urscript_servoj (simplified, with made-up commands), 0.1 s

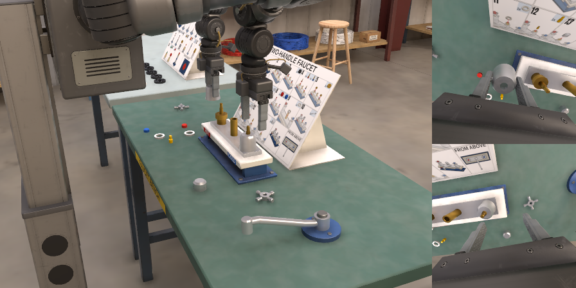R joints 98 12 -113 116 -67 -2 7, 425 -93 1037, 1 0 -100, 8 -100 0, 78. L joints 97 37 -118 119 -66 -7 -11, 441 266 1008, 1 0 -100, 1 -100 0, 48. Torso joints 884. Base. Camera -68 -1150 1505, 31 85 -42, 94 -35 -2
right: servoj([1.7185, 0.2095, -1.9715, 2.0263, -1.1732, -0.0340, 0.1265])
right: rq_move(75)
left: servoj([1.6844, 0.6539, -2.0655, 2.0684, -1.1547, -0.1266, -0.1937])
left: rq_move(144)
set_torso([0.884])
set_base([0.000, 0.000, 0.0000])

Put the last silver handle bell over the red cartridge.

right: servoj([1.6932, 0.3304, -2.0267, 2.0985, -1.1518, -0.1041, -0.0064])
right: rq_move(74)
left: servoj([1.7393, 0.5308, -2.0257, 2.1149, -1.1857, -0.0639, -0.0234])
left: rq_move(166)
set_torso([0.883])
set_base([0.000, 0.000, 0.0002])
